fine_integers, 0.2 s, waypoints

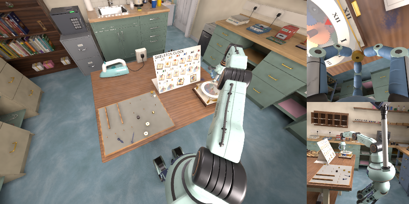R 420 -550 82, -1 0 -100, 52 -86 0, 29, tips 0 -22 133, 19 11 133, -19 11 133. Base. Head -24 55. Camera 41 180 679, 52 -23 -82, -41 -91 0
41956,-55017,8196,30244,8415,-166,2860,0,-2211,13290,1930,1126,13272,-1950,1111,13260,0,0,0,-4200,9597

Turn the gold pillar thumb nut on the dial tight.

41871,-54971,8196,27347,15503,-66,2832,0,-2205,13297,1937,1139,13265,-1892,1053,13249,1,6,1,-4180,9584
